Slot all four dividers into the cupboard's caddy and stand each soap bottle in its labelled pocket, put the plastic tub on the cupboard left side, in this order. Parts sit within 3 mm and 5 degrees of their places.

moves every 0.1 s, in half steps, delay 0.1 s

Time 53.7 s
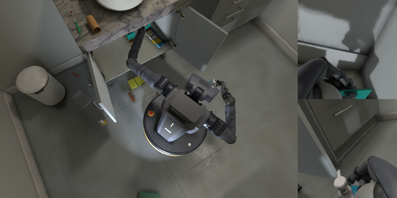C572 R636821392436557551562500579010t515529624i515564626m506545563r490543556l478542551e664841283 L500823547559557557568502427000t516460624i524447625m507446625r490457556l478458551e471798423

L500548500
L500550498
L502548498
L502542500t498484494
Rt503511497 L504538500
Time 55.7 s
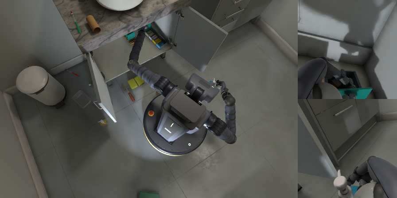C572 R636820392436557551562500579010t516529624i515564626m506545563r490543556l478542551e664841283 L500831547559557557569502427000t516460624i524447625m506447625r490457556l478458551e472803423

L502534498
L502536500
L500536500
L500536498t498476489
L500536498
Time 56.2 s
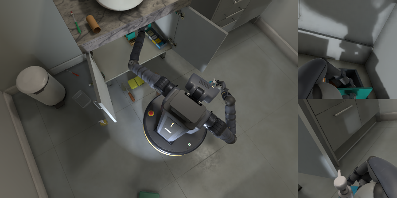C572 R636820391436557551562500579010t516529624i515564626m506545563r490543556l478542551e664841283 L500833547559557558568503427000t517460624i524446625m506447625r490457556l478458551e473804423

Rt500511497i502486496 L500534498t502474488i497514494m499513493
L500526498
L500516498e498492502
L500506498
Rt503512497i502487496 L500500498
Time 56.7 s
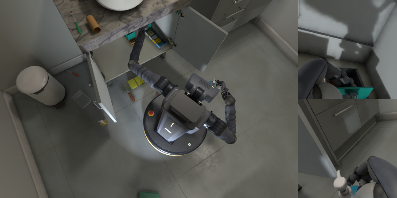C572 R636821392436557551562500578010t514529624i515563625m506545563r490543556l478542551e664841283 L500834547559558557568502427000t518460624i525447625m506446625r490457556l478458551e473803423

L500500498
hold
hold
Lt500480492i496511496m499510495
Lt500493498i499504499m500504499
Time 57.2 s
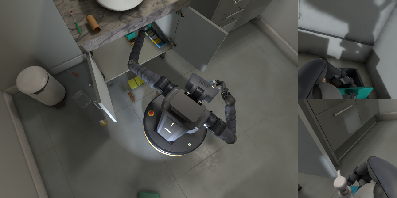C572 R636821392436557551562500579010t515529624i515563625m506545563r490543556l478542551e664841283 L500833547559558557569502427000t518460624i525447625m506446625r490457556l478458551e473803423

Lt500501500i500499500m500499500
Lt500502500i501498500m500498500
Lt500503499i500497499m500497499
Lt500503499i500496499m500496499
Lt499506500i499493500m500494500r500502504l501502503
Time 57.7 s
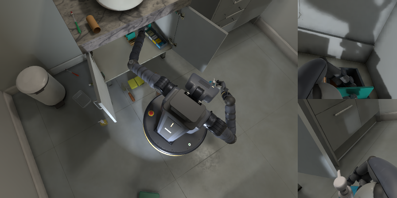C572 R636821392436557551562500579010t515529624i515563625m506545563r490543556l478542551e664841283 L500834547559558556569502427006t518464624i525443625m507443625r490457556l478458551e473803423

Lt498505500r500501503l500501503
Lr500502506l501502505
Lt498501501r500501504l500501503
Li499500500r500500504l500500503
Lr500500502l500500502
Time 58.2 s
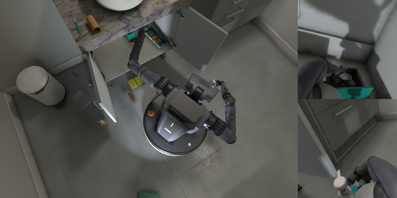C572 R636821392436557551562500579010t515529624i515563625m506545563r490543556l478542551e664841283 L500834547559558556569502427016t515469624i524437626m507438625r490459562l478460556e473803423

Lr500500502
Lr500500502l501500501
Lr500500502l501500501
L500496500r500501501
L500482500r500501501l500501501
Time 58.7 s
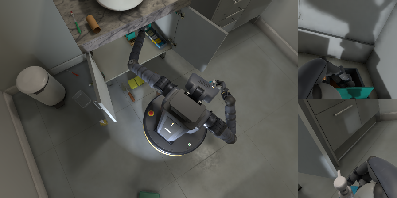C572 R636821392436557551562500579010t515529624i515563625m506545563r490543556l478542551e664841283 L500833547559558556569502427016t515468625i523437626m507438625r490459566l479460559e473803423

L500466500
L496460498
L490464497498500500500
L473464492
L455464486496500502500
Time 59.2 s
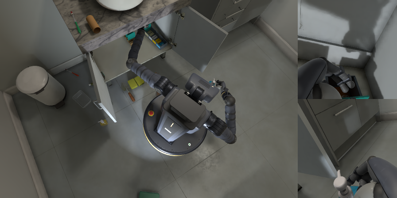C572 R636821392436557551562500579010t515529624i515563625m506545563r490543556l478542551e664841283 L498825547558559556569501427016t515468625i523437626m507438625r490460566l478461560e470798423

L438468481496502502500
L428476476496504502500
L421480467496504502500
L418476453498506500500
L421480440500508500500
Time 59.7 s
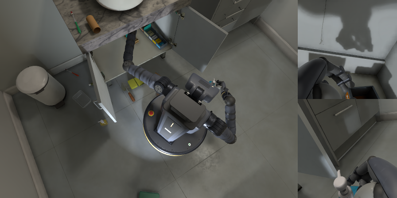C572 R636821392436557551562500579010t515529624i515563625m506545563r490543556l478542551e664841283 L477817538559562552566500425016t515468625i523437626m507438625r490460566l478461560e463799414

L426490430504508500500
L431500423506508498500
L435510423508510497500e489550439
L451520440508508497500
L471526464
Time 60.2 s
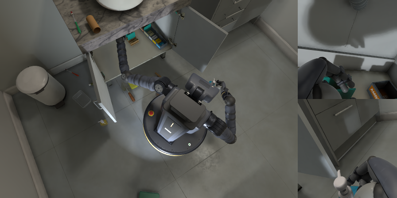C572 R636821392436557551562500579010t515529624i515563625m506545563r490543556l478542551e664841283 L460818518564558550560503420016t515468625i523437626m507438625r490460566l478461560e460813399

L489522485502502498500
L498510494
hold
hold
L500500504
L503508512
